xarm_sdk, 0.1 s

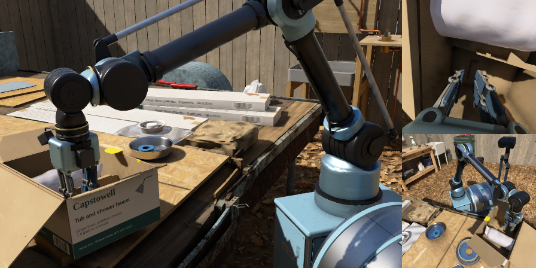R 72 784 160, 0 1 -100, 50 -86 -1, 27. Camera -749 749 594, 91 -25 -33, -28 -96 -2
arm.set_servo_cartesian([71.5, 784.2, 160.5, -179.5, 0.0, 30.1])
arm.set_gripper_position(192)

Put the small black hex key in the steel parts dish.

arm.set_servo_cartesian([71.4, 784.5, 138.1, -179.6, 0.1, 30.1])
